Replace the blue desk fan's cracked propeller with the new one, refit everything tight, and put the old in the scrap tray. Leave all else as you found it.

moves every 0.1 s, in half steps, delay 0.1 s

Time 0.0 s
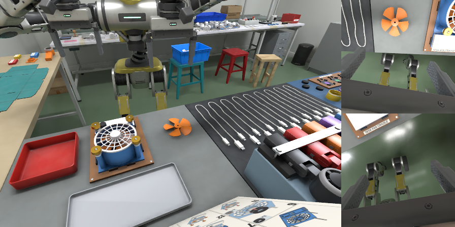C537 R427544391500600500402500482110e362520402 L501546375500600500402500482110e548495429

hold
B504500505
B515500519
B529501537
R505502496 L505504496 B542502553
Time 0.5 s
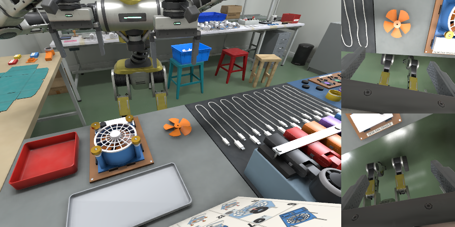C537 R433543384501600499403501477110e368520392 L507546373500600500403500477110e553495429

B550503562
B552503565
B549503561
R500500500 B541502552
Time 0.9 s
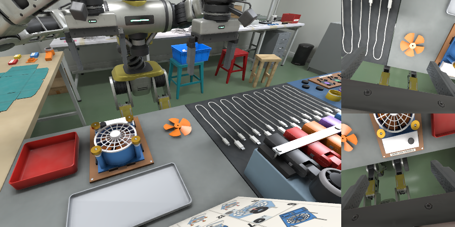C537 R456544364500600500408500461110e387520365 L531547364500600500408500461110e564495428

B529501537
B514500519
R495498502
hold
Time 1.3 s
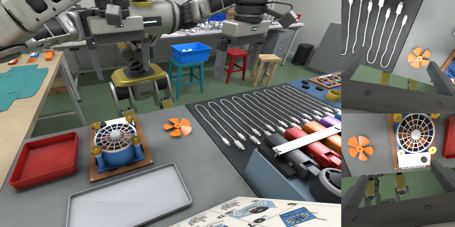C537 R470544354500600500412500453110e405520345 L545547362500600500412500453110e574495428

L498498501
hold
hold
hold
R497500493500546500460e482464508 L502502505
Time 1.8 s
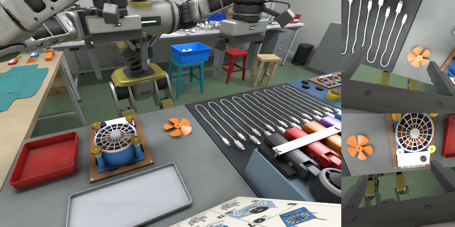C537 R469544355501600500412500453110e404520346 L544546362500600500412500453110e573495428

R492500486500592500460e463428519 L506504513
R486498480500612500460e460430523 L511504524
R484498474500614500476e472460517 L515506533
R483500466500614500500e476486511 L521510546
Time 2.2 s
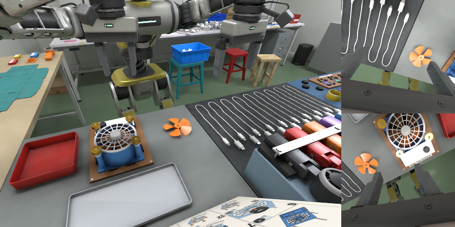C537 R467544352500600500400500505055e398510349 L545547365500600500412500453110e575495430

R478502462500614500500e480496509 L525514555
R476504461498614501500 L528514566
R475506459498612501500 L531516574
R476508456498612501500 L537518582
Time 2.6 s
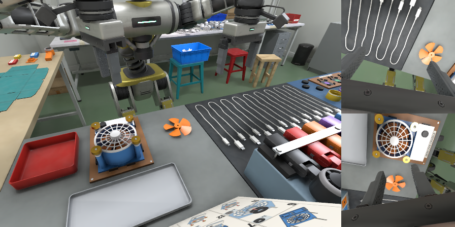C537 R463544344500600500437500578046e394508351 L551550376500600500412500453110e582497441

R476512456500614500500 L540520587
R477518458500614500500e482500508 L541520591
R478522462498612501500 L542522593
R479526463498612501500 L541522596
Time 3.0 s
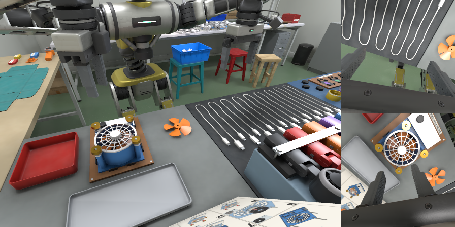C537 R458547335500600501516499599046e390509352 L559554395500600499412500453110e590503460

R481532467498614501500 L541522596
R482538471500614500500 L542520593
R487540475500612500500 L540520589
R488544479498612501500e493506503 L538520584
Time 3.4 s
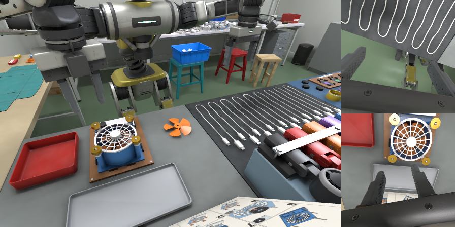C537 R453554327500600501589500545046e387512353 L569559417500600499412500453110e591515488

R491546484498614501500 L535518577
R493544490498614501500 L531514569
R497542493500614500500 L527512560
R498536495500612500500 L522512549
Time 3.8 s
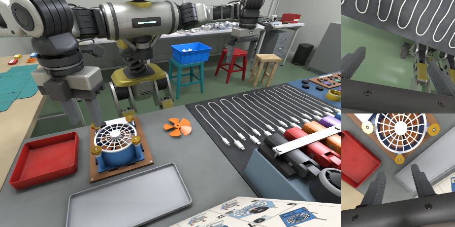C537 R451564324500600500593500464046e386514354 L576562433500600499412500453110e585525504

R499530498500612500500 L518510540
R500524500498614501500e500498500 L512506527
R500518500498606501500 L507504516
R499508498500568500500 L503502507
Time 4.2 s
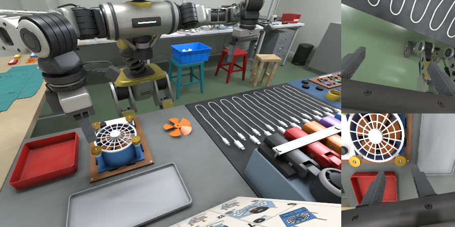C537 R451570323500600500545500411046e385515353 L579564440500600500412500453110e582529510

hold
hold
hold
R500500500500500500500
R500502500500500500490
